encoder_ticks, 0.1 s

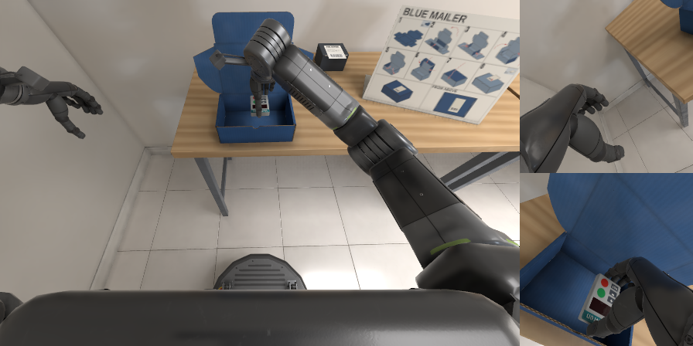R joints 72 8 -55 83 31 -95 51, 581 6 984, 0 0 -100, 100 4 0, 82, tips 15 -4 125, 20 94 127, 4 92 125, -12 92 121, -28 92 108. L joints 64 84 -50 105 78 -67 21, 463 451 1013, 0 0 -100, -100 1 0, 73, tips 15 -3 124, 21 -91 126, 4 -91 125, -12 -91 122, -27 -92 108. Torso joints 279. Base. Head 0 55. Camera 89 3 1355, 53 0 -85, 0 -100 0
2869,2136,1418,2997,2404,962,2632,82,15,-4,125,20,94,127,4,92,125,-12,92,121,-28,92,108,2777,3008,1483,3248,2930,1287,2288,73,15,-3,124,21,-91,126,4,-91,125,-12,-91,122,-27,-92,108,279,0,0,2048,2047,2673

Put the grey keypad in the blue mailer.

2905,2040,1385,2898,2389,982,2663,67,13,8,126,20,94,127,4,83,124,-13,90,122,-28,92,108,2778,3008,1484,3249,2930,1286,2289,73,15,-3,124,21,-91,126,4,-91,125,-12,-91,122,-27,-93,108,279,0,0,2048,2046,2673
